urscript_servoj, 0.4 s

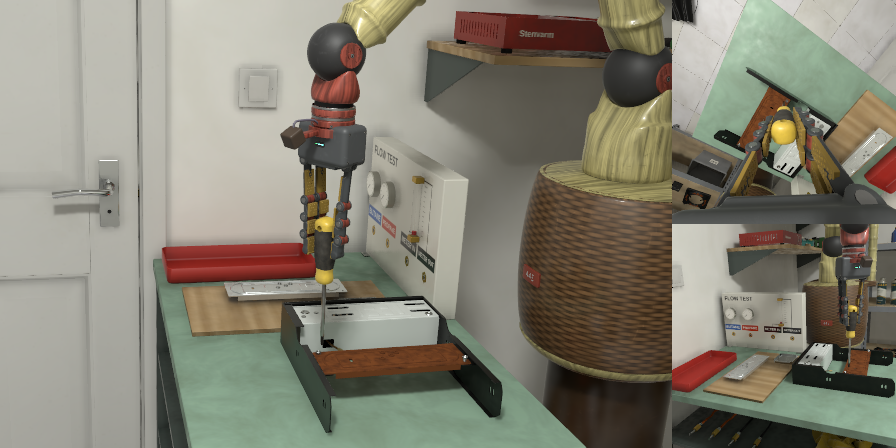R joints -16 24 35 74 0 48 162, 650 175 246, 0 -1 -100, 56 -83 0, 31. Torso joints 418. Camera 976 1344 620, -27 -92 -27, -96 26 5
servoj([-0.2761, 0.4193, 0.6024, 1.2844, -0.0063, 0.8333, 2.8246])
rq_move(196)
set_torso([0.418])

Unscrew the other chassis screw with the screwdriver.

servoj([-0.2619, 0.4203, 0.6089, 1.2919, 0.0008, 0.8139, 2.2905])
rq_move(213)
